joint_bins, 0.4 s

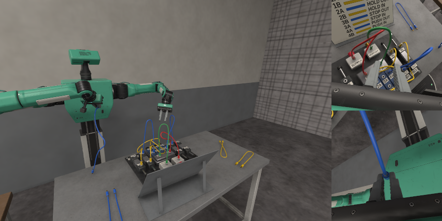R joints 97 29 -83 117 -34 73 -67, 318 19 447, -68 37 -63, -49 -87 1, 12. L joints 91 102 -92 124 109 -53 -26, 451 424 318, 43 -48 -76, -68 -73 7, 28. Torso joints 788. Base. Camera 1354 -139 706, -80 52 -29, 54 84 1

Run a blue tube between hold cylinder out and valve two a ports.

119 129 123 131 118 124 125 1 128 128 128 128 128 128 128 64 128 128 128 128
